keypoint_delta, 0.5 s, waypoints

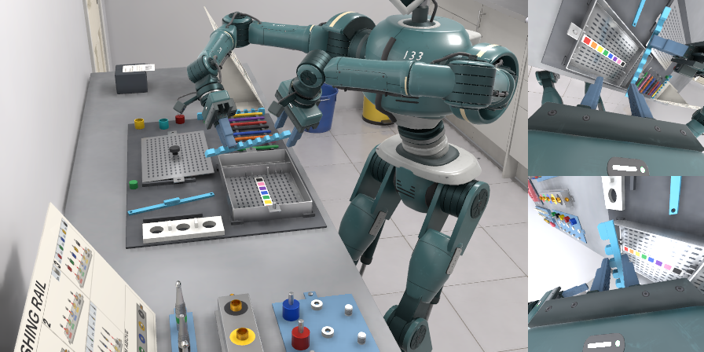R -87 634 1387, 33 69 -64, -26 72 64, 21. L 45 574 1324, -26 86 44, -47 -51 72, 45. Base. Camera 785, 0 46 89, 100 1 0

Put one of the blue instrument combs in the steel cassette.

R504499491511500507511490493 L445544531494471520474475545 B500500500
